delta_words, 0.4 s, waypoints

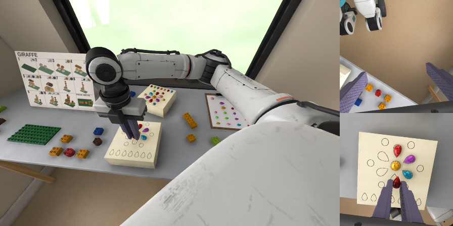R -134 359 233, 1 100 0, 99 -1 -13, 16. L -396 170 -38, 0 100 0, -80 0 -61, 128. Base. Head -37 46. Camera 468, 0 72 70, 100 0 0

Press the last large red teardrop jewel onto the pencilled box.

R left 6 down 6 near 3 ccw 2 close 16 L right 0 tipaway 0 B500500500 E501500
